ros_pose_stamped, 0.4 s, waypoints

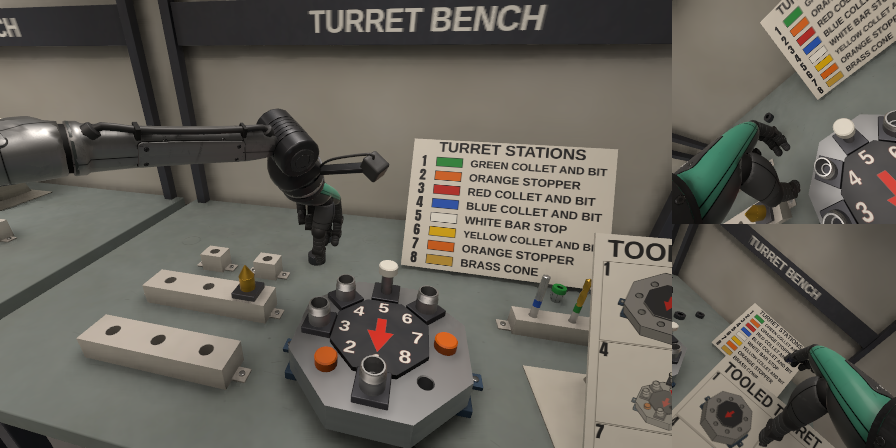R 459 -404 305, 42 0 -91, 91 -1 42, 96, tips 15 -12 123, 21 106 124, 4 106 125, -13 107 122, -28 104 102. L 662 3 157, -1 0 -100, -96 27 1, 44, tips 15 -17 124, 24 -76 125, 6 -76 126, -10 -41 66, -22 -40 59. Base. Head -1 15. Camera 187 -2 438, 89 -2 -45, -2 -100 1
right_pose: {position: {x: 0.4588, y: -0.4043, z: 0.3052}, orientation: {x: 0.693, y: 0.688, z: 0.152, w: 0.153}}
right_gripper: {position: 0.0960}
right_thumb: {thumb_x: 0.0150, thumb_y: -0.0120, thumb_z: 0.1231}
right_index: {index_x: 0.0211, index_y: 0.1056, index_z: 0.1242}
right_middle: {middle_x: 0.0040, middle_y: 0.1063, middle_z: 0.1253}
right_ring: {ring_x: -0.0125, ring_y: 0.1067, ring_z: 0.1216}
right_little: {little_x: -0.0281, little_y: 0.1044, little_z: 0.1022}
left_pose: {position: {x: 0.6615, y: 0.0033, z: 0.1569}, orientation: {x: 0.605, y: -0.796, z: -0.002, w: 0.003}}
left_gripper: {position: 0.0444}
left_thumb: {thumb_x: 0.0151, thumb_y: -0.0167, thumb_z: 0.1244}
left_index: {index_x: 0.0239, index_y: -0.0761, index_z: 0.1254}
left_middle: {middle_x: 0.0060, middle_y: -0.0762, middle_z: 0.1256}
left_ring: {ring_x: -0.0100, ring_y: -0.0408, ring_z: 0.0661}
left_little: {little_x: -0.0219, little_y: -0.0395, little_z: 0.0591}
base: {forward: 0.0000, left: 0.0000, turn_left: 0.000}
head: {pan: -0.024, tilt: 0.262}

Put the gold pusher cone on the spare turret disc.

right_pose: {position: {x: 0.4585, y: -0.4047, z: 0.3057}, orientation: {x: 0.693, y: 0.688, z: 0.153, w: 0.153}}
left_pose: {position: {x: 0.6838, y: 0.1454, z: 0.1344}, orientation: {x: 0.612, y: -0.791, z: -0.003, w: 0.006}}
left_gripper: {position: 0.0449}
left_index: {index_x: 0.0240, index_y: -0.0760, index_z: 0.1254}
left_middle: {middle_x: 0.0060, middle_y: -0.0761, middle_z: 0.1256}
left_ring: {ring_x: -0.0100, ring_y: -0.0398, ring_z: 0.0661}
left_little: {little_x: -0.0218, little_y: -0.0396, little_z: 0.0593}
base: {forward: 0.0000, left: -0.0001, turn_left: 0.000}
